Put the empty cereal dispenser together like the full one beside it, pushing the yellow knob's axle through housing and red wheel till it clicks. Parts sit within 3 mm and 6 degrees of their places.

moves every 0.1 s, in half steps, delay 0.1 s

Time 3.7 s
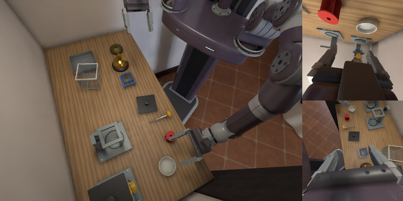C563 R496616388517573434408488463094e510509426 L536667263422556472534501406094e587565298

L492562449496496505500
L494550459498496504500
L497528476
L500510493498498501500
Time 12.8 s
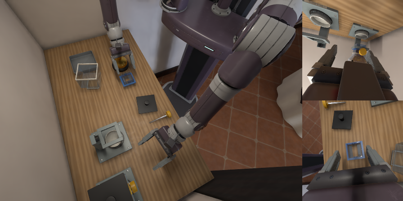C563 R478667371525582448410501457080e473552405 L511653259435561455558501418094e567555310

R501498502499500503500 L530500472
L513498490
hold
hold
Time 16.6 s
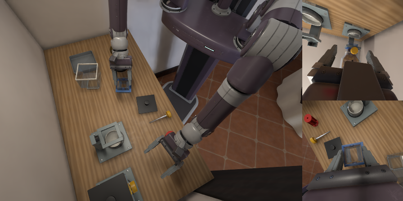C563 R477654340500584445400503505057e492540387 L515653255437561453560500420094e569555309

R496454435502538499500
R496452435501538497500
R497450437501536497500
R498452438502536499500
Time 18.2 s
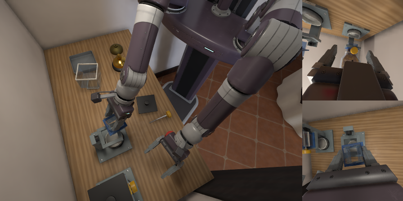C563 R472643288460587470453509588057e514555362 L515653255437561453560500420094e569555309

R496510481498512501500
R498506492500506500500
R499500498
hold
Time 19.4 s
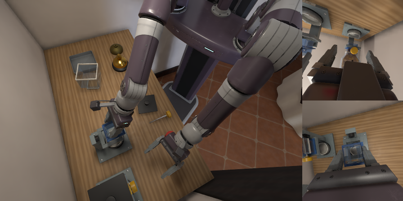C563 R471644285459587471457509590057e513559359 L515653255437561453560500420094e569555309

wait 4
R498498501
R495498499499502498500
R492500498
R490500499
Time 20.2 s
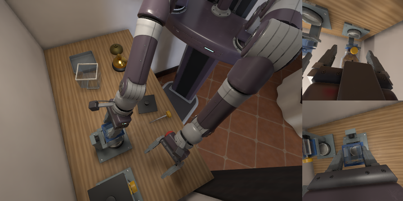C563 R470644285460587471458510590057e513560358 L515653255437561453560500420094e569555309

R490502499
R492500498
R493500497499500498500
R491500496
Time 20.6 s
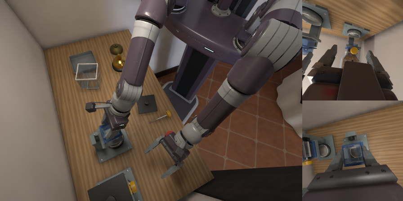C563 R468645284460587471458510590057e511561358 L515653255437561453560500420094e569555309

R491500496
R492500498500502500500
R493502500
R496504500
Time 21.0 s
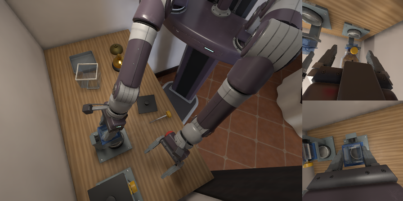C563 R466646283460587472459510590057e510563357 L515653255437561453560500420094e569555309

R498508504
R496506505
R494508506501500502500
R496508505504500507500
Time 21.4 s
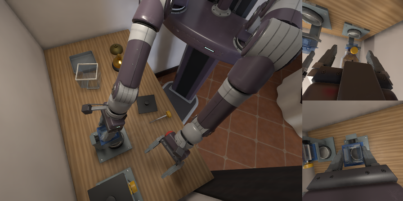C563 R466646282459586470458511590057e510564357 L515653255437561453560500420094e569555309

R503510505507500512500
R505512504508500514500
R505516504508500509500
R502520503508500505500
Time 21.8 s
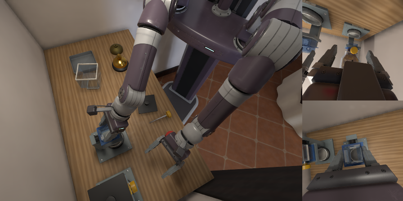C563 R467646282451583473458505591057e513566356 L516653255436561453560500420094e569556309

R502524503507500503500
R497500502499500498500
hold
hold
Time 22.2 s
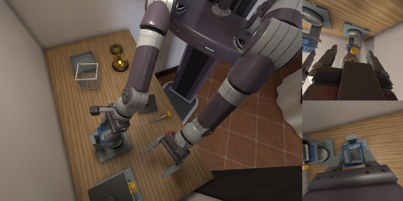C563 R467646282452584473458505590057e513566356 L515653255437561453560500420094e569556309

hold
hold
hold
R506492506500500496500
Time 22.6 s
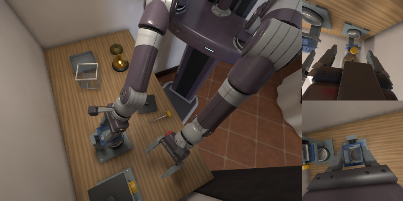C563 R467646282452583473458505591057e513566356 L515653255437561453560500420094e569555309

R513486511498500492500
R522486517496500486500
R524492520498500485500
R516494514498500489500
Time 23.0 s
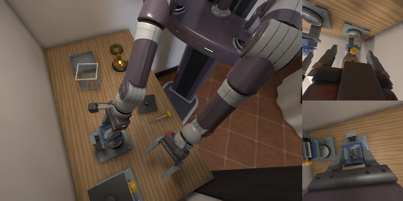C563 R470644284459586471458510590057e513560358 L515653255437561453560500420094e569555309

hold
hold
R501500502
hold
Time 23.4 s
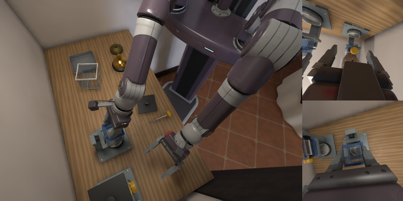C563 R471644285460587471459511590057e513559359 L515653255437561453560500420094e569555309

hold
hold
hold
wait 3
R498498501
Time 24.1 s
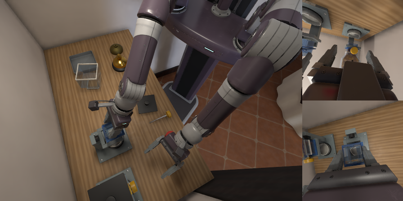C563 R471644285460587471459511590057e513559359 L515653255437561453560500420094e569555309

R494498501
R490500499
R489500497
R492500498
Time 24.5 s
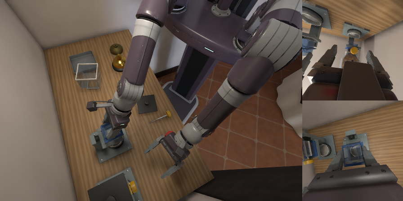C563 R469645284460587471459511590057e512560358 L515653255437561453560500420094e569555309

R492500498
R490500499
R490500499
R490500499
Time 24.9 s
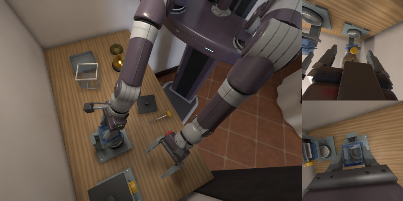C563 R467645283460587471459511590057e511562357 L515653255437561453560500420094e569555309

R490500499
R493502500
R498508501
R498506504
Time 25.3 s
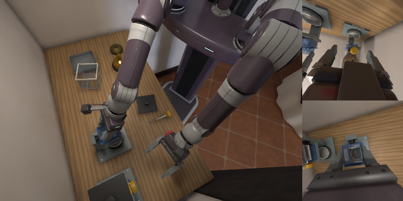C563 R466646282460587471459511590057e510564357 L515653255437561453560500420094e569555309

R494506506501500502500
R494506506503500505500
R499508505506500510500
R502510503507500512500
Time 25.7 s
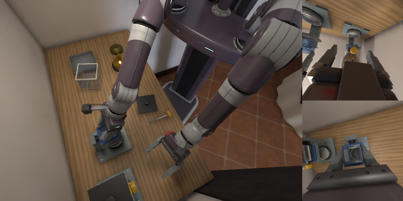C563 R466646282456585472458508590057e511565357 L516653255437561453560500420094e569555309

R501514502507500512500
R501516502506500510500
R497500502499500498500
hold
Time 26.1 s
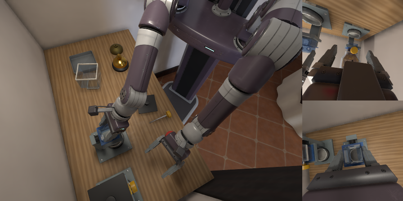C563 R466646282454584472458507590057e513566356 L515653255437561453560500420094e569556309

hold
hold
hold
R498500501
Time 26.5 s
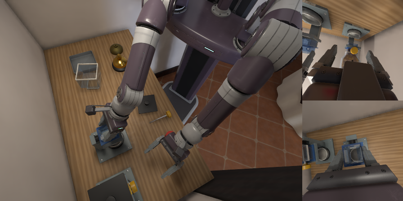C563 R466646282454584472458507590057e512565356 L515653255437561453560500420094e569555309

hold
R495500503499500498500
R491500505499500494500
R490500506499500491500
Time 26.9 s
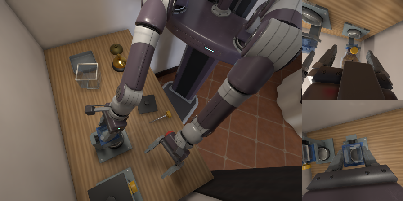C563 R466646282457586472458508590057e511564357 L515653255437561453560500420094e569555309

R492500507
R498500504500500504500
R501500502503500512500
R503502501504500514500
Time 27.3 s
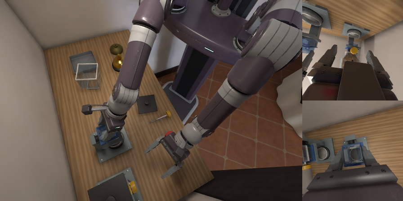C563 R466647283455585473458506591057e511565356 L515653255437561453560500420094e569555309

R503504501503500512500
R503506501503500510500
R502506499
R503506501500500504500
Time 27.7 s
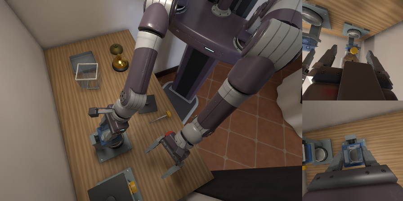C563 R466648282451583475458502591057e513568355 L515653255437561453560500420094e569555309

R503506501500500504500
R501508502
R501510502
R499510503
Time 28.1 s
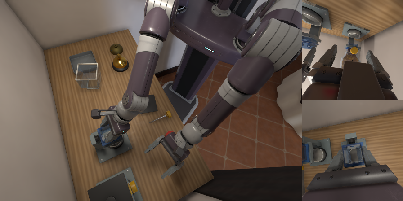C563 R467650282449583476458501591057e514570355 L515653255437561453560500420094e569555309

R499510503
R499510503
R499510503
R499508503
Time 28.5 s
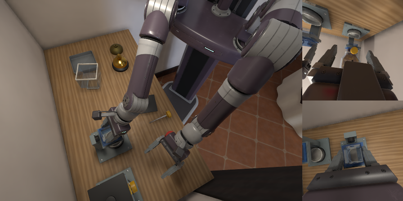C563 R467653282449583476458501591057e514572354 L515653255437561453560500420094e569555309

R499506503
hold
hold
R498498501500500500500
hold
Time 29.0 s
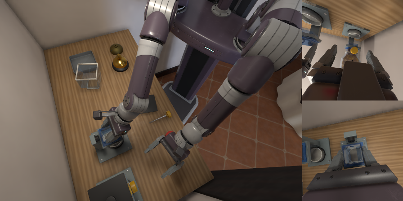C563 R467653282449582475458501591057e514572355 L515653255437561453560500420094e569555309

hold
hold
R499498503
hold
hold
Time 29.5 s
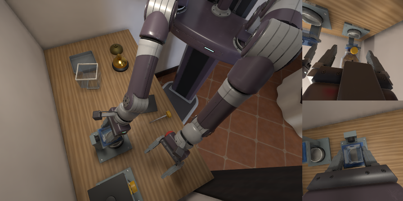C563 R467653282449582475458501591057e514572355 L515653255437561453560500420094e569555309

hold
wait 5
R499498503500500500517
hold
hold
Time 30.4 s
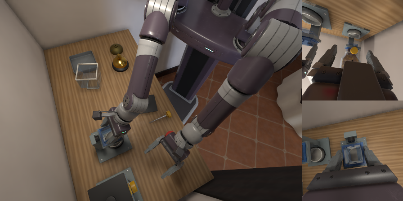C563 R467653282449582475458501591074e514572355 L515653255437561453560500420094e569555309

R502498503
hold
hold
hold
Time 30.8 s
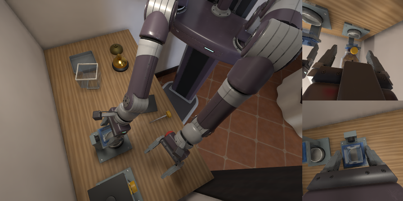C563 R467653282449582475458501591074e514572355 L515653255437561453560500420094e569555309

R508474509 L529496520501510497460
R518454522502500499500 L562496540503522493460
R527458549503500498500 L583496552505530492460
R534476575504500495500 L588500557505536490500
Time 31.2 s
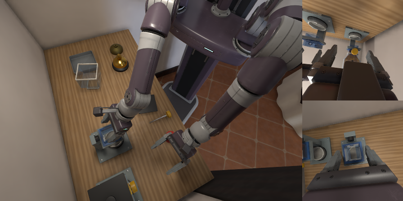C563 R471646289450583476457500590074e516563358 L528653263433565465546499411070e577551307

R537490588503502493500 L584506557504538488460
R535498593505502492500 L577514554504538488460
R534500594505500492500 L567522548504538488466
R535500593505500492500 L559530544504538488500
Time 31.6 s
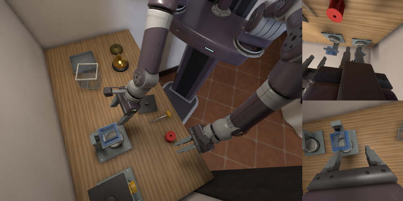C563 R478646307454586477457501590074e519550368 L543657273432572485520498402014e588549303

R537500595505502492500 L551538537503538489500
R537502595506502491500 L541542533502536487500
R537502595506500491500 L533546527502534487500
R535500593505500492500 L524550525500534488500
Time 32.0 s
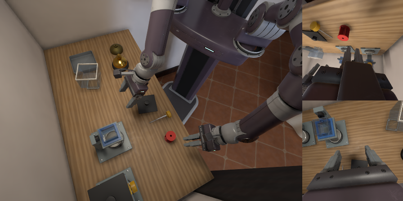C563 R485646323458588480458500591074e522542378 L551665278436577501497499400014e593554298

R532500584505500492500 L517552520498534489500
R526502571505502492500 L510554517498532489500
R514502543 L501552513499526491500
R506500517 L495544508498520492500
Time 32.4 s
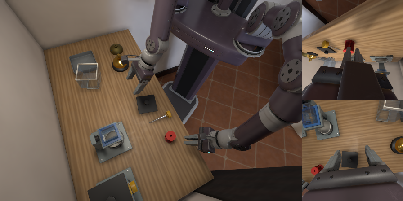C563 R491646337461590482458500591074e524538386 L553678282445582515473500404014e591564295

L496526505499512494500
hold
hold
hold
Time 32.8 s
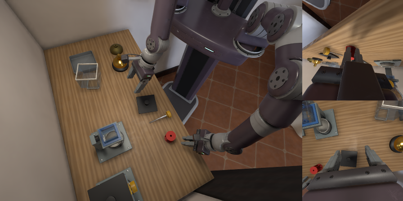C563 R491646337462591482458500591074e524538386 L553680282447583517469500405014e590567294

hold
hold
L480516510500498500500
L464532517
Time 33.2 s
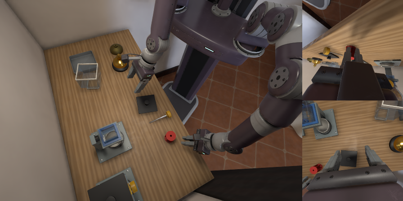C563 R491646337461591482458500591074e524538386 L552681282447583517470500405014e589568294

L459530520500498500500
L461518517
L476506510
L491500505
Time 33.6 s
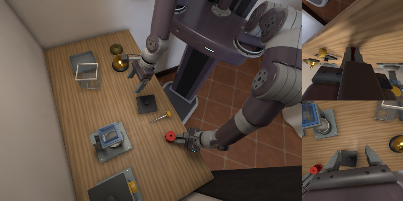C563 R491646337462591482458500591074e524538386 L544686285447583516471500404014e582572296

hold
L501498502500498500496
hold
L499498503500500500497
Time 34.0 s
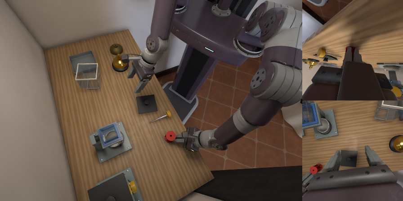C563 R491646337462591482458500591074e524538386 L544686285446583516472500404010e582572296

hold
L501498502498500501497
hold
L501498502500500500500
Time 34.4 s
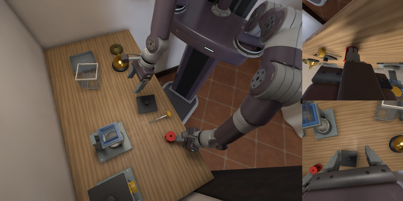C563 R491646337462591482458500591074e524538386 L544686285446583516471499404001e582572296

hold
hold
L499498503500500500505
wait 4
L501468502
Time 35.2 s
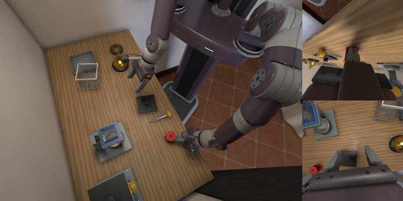C563 R491646337462591482458500591074e524538386 L544686285446583516471500404001e582572296

L501434502
L501408502
L500402504499504498500
L500414504490520492500
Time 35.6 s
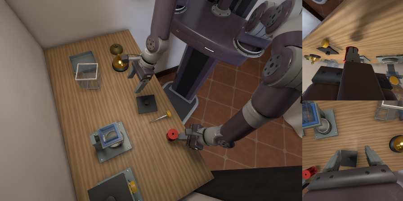C563 R491646337462591482458500591074e524538386 L544668286448584516469499405001e583557299

L499438503483538484500
L496468498476550480500
L494490490470556478500
L489498481466556479500
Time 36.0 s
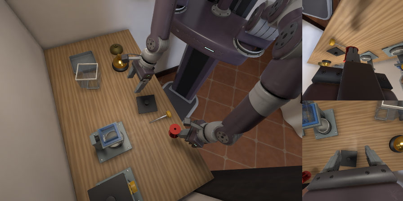C563 R491646337462591482458500591074e524538386 L544662285464592516441490420001e578547304

L483494473464556480500
L476488465462554483500
L467482461461554486500
L456476459459554490500
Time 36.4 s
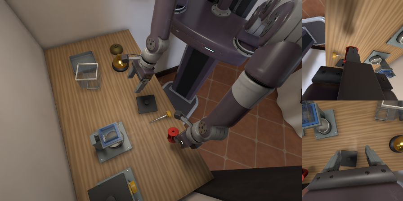C563 R491646337462591482458500591074e524538386 L538660277480598501413482454001e570545309

L445470456458552493500
L433462459457552495500
L423456465458554497500
L413450473458554500500
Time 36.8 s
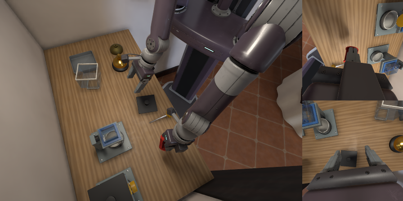C563 R491646337462591482458500591074e524538386 L522652267479595476402479502001e564543314

L406448480460554503500
L400444490461554505500
L400442500464552506500
L400442512466550506500
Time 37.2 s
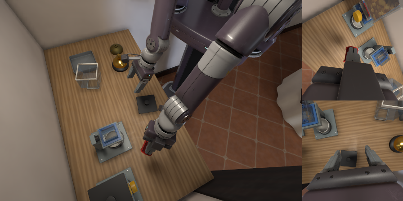C563 R491646337462591482458500591074e524538386 L503641265466586463410482540001e558541320

L401442522467550508500
L403442533470550509500
L407444543473550509500
L411450550475548508500
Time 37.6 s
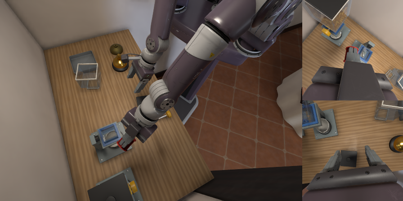C563 R491646337462591482458500591074e524538386 L482629272447575460432490572001e554540326

L417460555476546507500
L432500550483538506500
L453540538486528504500
L476560519492516502500
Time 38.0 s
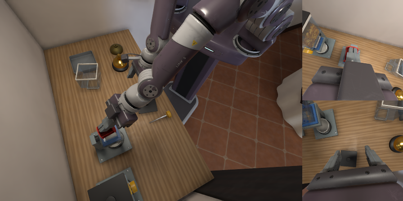C563 R491646337462591482458500591074e524538386 L466630282434567467456501590001e549544329

L494552506
L505536501
L505520501
hold
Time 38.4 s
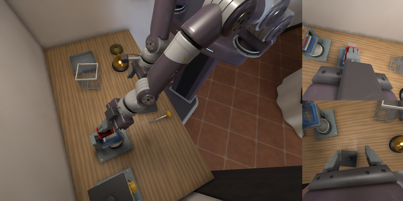C563 R491646337462591482458500591074e524538386 L466638282433567468457501590001e547550328

hold
hold
hold
L503498501
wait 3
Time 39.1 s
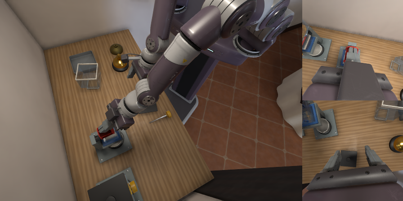C563 R491646337462591482458500591074e524538386 L466638282433567468457500590001e547550328

L502500503
L503504505
L505508504
L505510504
L505510504
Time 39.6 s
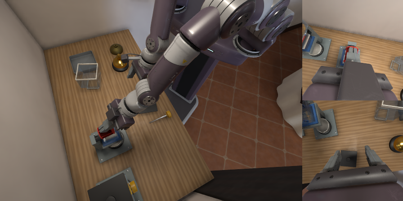C563 R491646337462591482458500591074e524538386 L466639282433567468457500590001e547551328

L502508503
L498506501
L495506499
L497506499501500502500
